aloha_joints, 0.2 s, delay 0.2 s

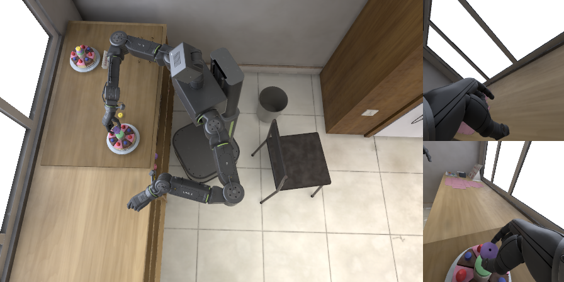R joints 82 57 -86 121 67 -48 65, 489 -90 959, -11 43 -90, 97 25 0, 19, tips 12 17 104, 12 60 105, 6 38 53, -8 35 47, -18 35 43. L joints 85 80 -79 123 46 -57 58, 542 330 1045, 38 2 -93, -92 -5 -38, 36, tips 12 -5 105, 12 -72 105, 5 -36 62, -8 -33 55, -18 -33 50. Torso joints 682. Base. Camera 359 643 2434, -18 -28 -94, -88 48 2
[1.487, 1.403, -1.371, 2.144, 0.801, -0.994, 1.011, 0.45, 0.012, -0.005, 0.105, 0.012, -0.072, 0.105, 0.005, -0.036, 0.062, -0.008, -0.033, 0.055, -0.018, -0.033, 0.050, 1.428, 0.989, -1.502, 2.108, 1.168, -0.844, 1.140, 0.23, 0.012, 0.017, 0.104, 0.012, 0.060, 0.105, 0.006, 0.038, 0.053, -0.008, 0.035, 0.047, -0.018, 0.035, 0.043, 0.682, 0.000, 0.000, 0.000]

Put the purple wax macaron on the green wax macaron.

[1.487, 1.403, -1.371, 2.144, 0.801, -0.994, 1.011, 0.45, 0.012, -0.005, 0.105, 0.012, -0.072, 0.105, 0.005, -0.037, 0.062, -0.008, -0.033, 0.055, -0.018, -0.032, 0.051, 1.405, 0.990, -1.509, 2.107, 1.141, -0.828, 1.144, 0.05, 0.013, 0.030, 0.101, 0.014, 0.049, 0.102, 0.006, 0.038, 0.053, -0.008, 0.035, 0.047, -0.018, 0.035, 0.044, 0.682, 0.000, 0.000, 0.000]
